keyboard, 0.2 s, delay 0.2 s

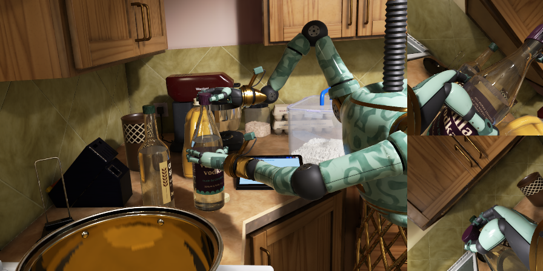R -9 173 1064, -68 -3 -73, -74 1 68, 28, tips 7 15 104, 16 55 105, 3 57 106. L -17 330 1059, -19 0 98, 98 0 19, 81, tips 13 20 98, 17 -89 104, 4 -86 106. Camera 1448, -2 26 97, 100 7 0

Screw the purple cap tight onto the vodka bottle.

R> x15 L> x1 thumb 0 -15 5 index 0 11 3 middle 0 3 0
